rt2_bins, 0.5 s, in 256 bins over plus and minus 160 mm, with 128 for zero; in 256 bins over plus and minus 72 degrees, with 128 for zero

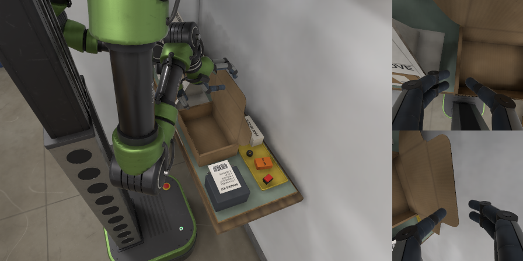R 361 -30 342, 84 0 -54, 54 0 84, 39, tips 0 -29 146, 12 28 147, -12 28 147. L 273 122 129, 37 0 -93, 0 -100 0, 28, tips 0 23 146, 12 -22 147, -12 -22 147. Base. Camera 16 -600 885, 25 58 -77, 93 -37 2

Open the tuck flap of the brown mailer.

0 128 128 128 128 128 128 175 128 128 128 128 128 128 128 128 128 128 128 100 128 127 128 204 128 127 128 128 129 128 128 130 128 128 128 128
